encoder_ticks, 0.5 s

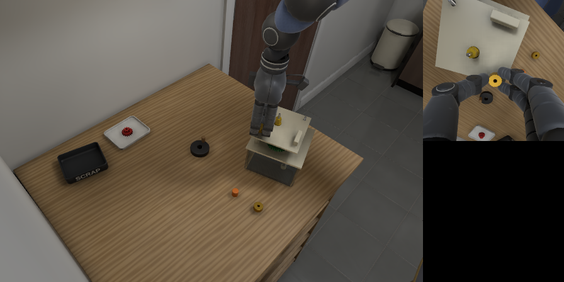R joints 131 31 -118 120 -68 27 57, 644 -117 175, 0 0 -100, -47 88 0, 15, tips 0 -19 176, 15 17 178, -15 19 178. Torso joints 592. Base. Camera 386 428 754, 41 -53 -74, -77 -63 3
3540,2400,700,3413,1276,2352,2701,15,0,-19,176,15,17,178,-15,19,178,592,0,0,2048

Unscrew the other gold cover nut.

3567,2383,662,3413,1314,2363,2086,0,0,-10,173,15,10,175,-15,14,176,591,0,0,2048
